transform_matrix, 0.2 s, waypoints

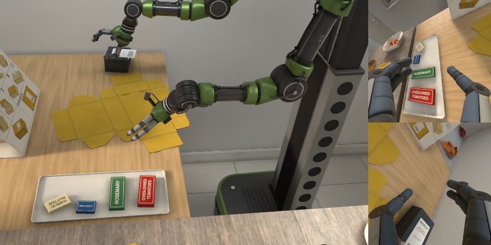R 800 -319 191, 79 -20 -59, 45 -47 76, 69, tips 0 -43 145, 12 43 147, -12 43 147. L 698 232 170, 82 24 -52, -9 -85 -53, 70, tips 0 44 146, 12 -43 146, -12 -43 146. Base. Camera 742 1284 1096, -16 -75 -64, -99 16 5
right matrix: 0.427 0.449 0.785 0.800 0.860 -0.470 -0.198 -0.319 0.280 0.760 -0.586 0.191; gripper: 0.069; thumb: 0.000 -0.043 0.145; index: 0.012 0.043 0.147; middle: -0.012 0.043 0.147
left matrix: 0.565 -0.086 0.820 0.698 -0.478 -0.845 0.240 0.232 0.673 -0.528 -0.519 0.170; gripper: 0.070; thumb: 0.000 0.044 0.146; index: 0.012 -0.043 0.146; middle: -0.012 -0.043 0.146
base: 0.000 0.000 0.000

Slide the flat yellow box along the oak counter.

right matrix: 0.427 0.450 0.784 0.800 0.860 -0.470 -0.199 -0.319 0.279 0.759 -0.588 0.191; thumb: 0.000 -0.044 0.145; index: 0.012 0.042 0.147; middle: -0.012 0.042 0.147
left matrix: 0.591 -0.033 0.806 0.683 -0.281 -0.945 0.168 0.167 0.756 -0.326 -0.568 0.168; thumb: 0.000 0.044 0.145
